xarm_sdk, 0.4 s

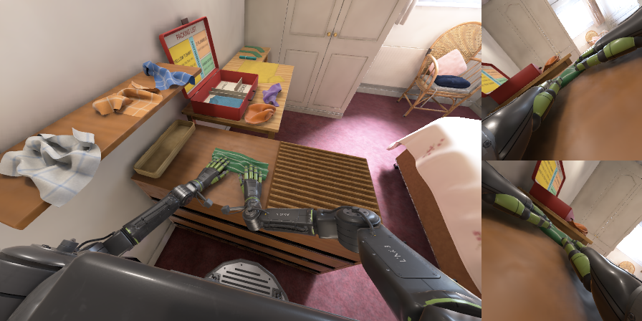R 486 69 644, 48 13 -87, 86 12 49, 30, tips 56 104 74, 27 144 96, 4 154 101, -17 145 97, -40 123 85. L 502 209 648, 45 -22 -87, -83 28 -49, 30, tips 56 -104 74, 26 -144 97, 4 -154 102, -17 -145 97, -40 -123 85. Base. Head 12 50. Camera 96 18 1316, 63 13 -77, 21 -98 0
right.set_servo_cartesian([486.5, 68.5, 643.6, 150.6, -3.2, 99.7])
right.set_gripper_position(262)
right.move_thumb(55.8, 104.1, 74.1)
right.move_index(26.7, 143.6, 96.3)
right.move_middle(3.9, 153.7, 101.5)
right.move_ring(-17.5, 144.9, 97.2)
right.move_little(-39.8, 122.7, 84.6)
left.set_servo_cartesian([502.1, 208.6, 647.5, -150.5, -3.1, -110.2])
left.set_gripper_position(265)
left.move_thumb(55.8, -103.9, 74.0)
left.move_index(26.4, -143.9, 96.7)
left.move_middle(4.3, -153.8, 101.7)
left.move_ring(-17.4, -144.9, 97.1)
left.move_little(-39.9, -122.5, 85.4)
base.move(0.0, 0.0, 0.0)
head.move(11.9, 50.0)

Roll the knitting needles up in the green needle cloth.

right.set_servo_cartesian([505.6, 66.8, 642.3, 150.7, -3.4, 99.8])
right.set_gripper_position(259)
right.move_thumb(55.3, 104.3, 74.2)
right.move_index(26.6, 143.3, 96.7)
right.move_middle(3.9, 153.6, 101.6)
right.move_ring(-17.5, 144.6, 97.7)
right.move_little(-39.8, 122.9, 85.1)
left.set_servo_cartesian([520.5, 206.9, 647.0, -150.3, -3.6, -110.3])
left.set_gripper_position(268)
left.move_thumb(55.8, -104.0, 74.0)
left.move_middle(4.4, -153.1, 102.3)
left.move_ring(-17.5, -144.7, 97.4)
left.move_little(-39.9, -122.2, 85.8)
base.move(0.1, 0.0, 0.0)
head.move(11.8, 50.0)
